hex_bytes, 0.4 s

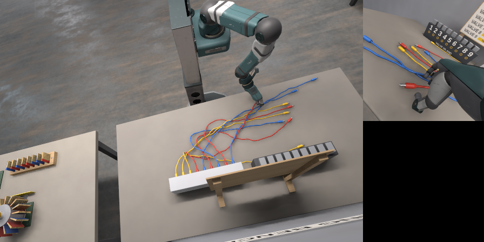R 264 1168 669, 22 97 9, 37 0 -93, 32, tips 16 16 113, 15 84 118, 7 44 73. Base. Camera 2004, -17 89 43, 98 18 0

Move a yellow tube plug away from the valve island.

8C7A7655C81782A8BD58B7FE72F83880984A80B800800800800800800
